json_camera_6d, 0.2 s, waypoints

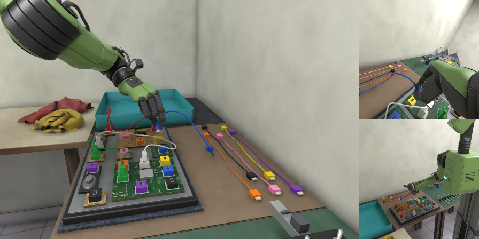R -57 5 646, 36 89 27, 55 3 -83, 6, tips 14 32 124, 15 62 125, 7 45 63, -10 43 56. Base. Camera 359, -1 -95 -32
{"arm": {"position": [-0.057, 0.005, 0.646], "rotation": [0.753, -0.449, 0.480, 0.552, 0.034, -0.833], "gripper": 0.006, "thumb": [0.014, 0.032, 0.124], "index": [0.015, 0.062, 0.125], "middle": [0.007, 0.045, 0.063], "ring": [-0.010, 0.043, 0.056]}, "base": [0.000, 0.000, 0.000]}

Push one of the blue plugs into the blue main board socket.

{"arm": {"position": [-0.080, 0.009, 0.675], "rotation": [0.833, -0.489, 0.259, 0.397, 0.201, -0.896], "gripper": 0.000, "thumb": [0.016, 0.041, 0.122], "index": [0.016, 0.054, 0.123], "middle": [0.007, 0.045, 0.063], "ring": [-0.010, 0.042, 0.056]}, "base": [0.000, 0.000, 0.000]}
